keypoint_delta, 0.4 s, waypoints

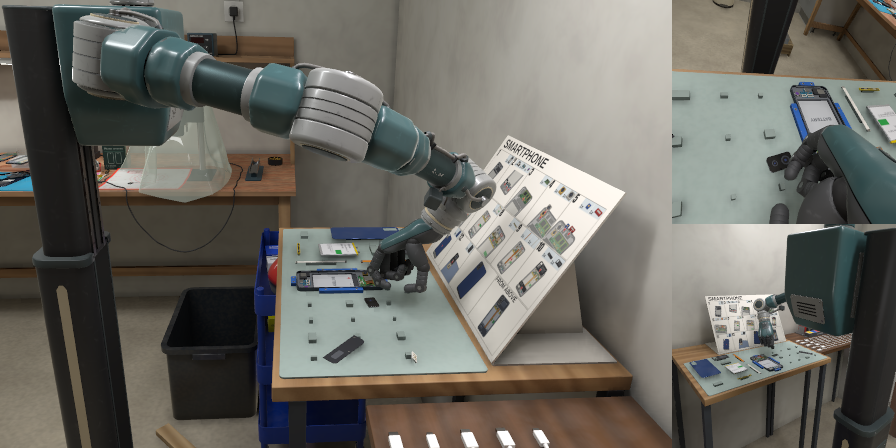R 116 426 845, -4 96 -28, -85 11 51, 14, tips 17 26 106, 17 65 107, 7 43 74, -10 40 66, -22 39 60. Base. Camera 1306, 1 33 94, 100 -2 0

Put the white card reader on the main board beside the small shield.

R545505384402493521441487542t501503500i500501501m499500500r500501500l501500500 B500500500
